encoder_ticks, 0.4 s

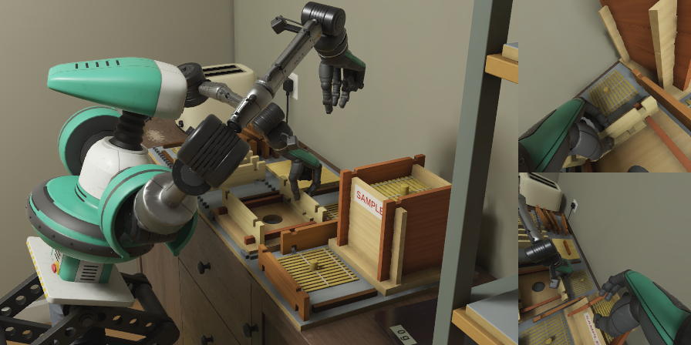R joints 11 133 44 82 140 -82 -8, 497 -248 379, -1 0 -100, 82 57 0, 31, tips 15 24 124, 24 70 125, 6 69 125, -10 40 66, -21 39 59. L joints 130 18 -95 101 78 -81 83, 535 -63 82, -9 -2 -100, -99 5 9, 11, tips 15 -31 125, 21 -58 125, 5 -57 126, -10 -40 66, -21 -39 60. Torso joints 97. Base. Camera -234 -1419 842, 39 82 -41, 90 -43 0
2168,3560,2554,2986,3646,1113,1956,31,15,24,124,24,70,125,6,69,125,-10,40,66,-21,39,59,3527,2250,967,3196,2933,1125,2987,11,15,-31,125,21,-58,125,5,-57,126,-10,-40,66,-21,-39,60,97,0,0,2048

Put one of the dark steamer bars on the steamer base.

2169,3560,2554,2986,3646,1113,1956,31,15,24,124,24,70,125,6,69,125,-10,40,65,-21,39,59,3529,2250,968,3195,2935,1123,2986,25,15,-26,125,22,-66,125,5,-66,125,-10,-41,66,-21,-39,60,97,0,0,2048
